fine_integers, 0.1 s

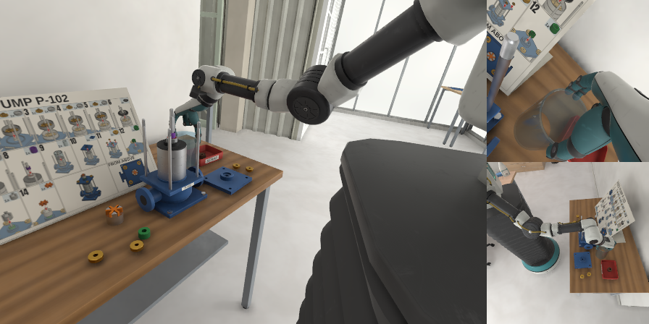R 545 -560 130, 0 0 -100, 98 -20 0, 81, tips 15 0 125, 24 96 126, 6 96 126, -10 40 62, -21 40 56. Base. Camera 211 210 435, 16 -90 -42, -97 -22 10
54497,-55963,12971,24324,19873,15,8072,1506,14,12518,2385,9607,12576,590,9565,12559,-972,4017,6173,-2066,3954,5589,0,0,0

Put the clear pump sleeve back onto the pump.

54491,-55977,14709,24319,19864,24,6572,1525,1181,12606,2360,8871,12679,591,8875,12556,-972,4013,5878,-2041,3953,5478,1,15,1
